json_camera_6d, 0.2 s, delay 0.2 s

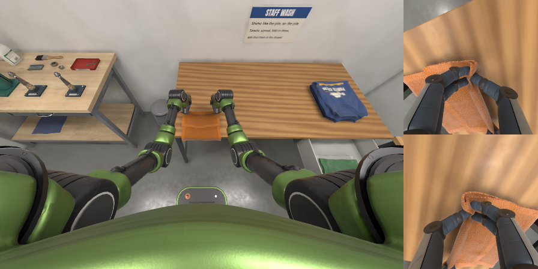R 97 -168 973, 0 45 89, 43 81 -41, 0, tips 0 -8 142, 12 7 144, -12 8 145. L -105 -168 973, 0 46 89, 42 -81 41, 0, tips 0 7 142, 12 -8 145, -12 -10 145. Base. Head 0 63. Camera 1663, 0 -45 -89
{"right": {"position": [0.097, -0.168, 0.973], "rotation": [0.904, -0.384, 0.190, 0.429, 0.805, -0.409], "gripper": 0.000, "thumb": [0.000, -0.008, 0.142], "index": [0.012, 0.007, 0.144], "middle": [-0.012, 0.008, 0.145]}, "left": {"position": [-0.105, -0.168, 0.973], "rotation": [-0.905, -0.378, 0.195, 0.425, -0.806, 0.413], "gripper": 0.000, "thumb": [0.000, 0.007, 0.142], "index": [0.012, -0.008, 0.145], "middle": [-0.012, -0.010, 0.145]}, "base": [0.000, 0.000, 0.000], "head": [-0.002, 1.099]}

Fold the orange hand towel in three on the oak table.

{"right": {"position": [0.097, -0.180, 0.980], "rotation": [0.904, -0.384, 0.189, 0.428, 0.807, -0.407], "gripper": 0.000, "thumb": [0.000, 0.009, 0.133], "index": [0.012, -0.005, 0.138], "middle": [-0.012, -0.007, 0.137]}, "left": {"position": [-0.106, -0.179, 0.979], "rotation": [-0.906, -0.377, 0.193, 0.423, -0.807, 0.412], "gripper": 0.000, "thumb": [0.000, -0.009, 0.133], "index": [0.012, 0.005, 0.138], "middle": [-0.012, 0.005, 0.138]}, "base": [0.000, 0.000, 0.000], "head": [-0.002, 1.099]}
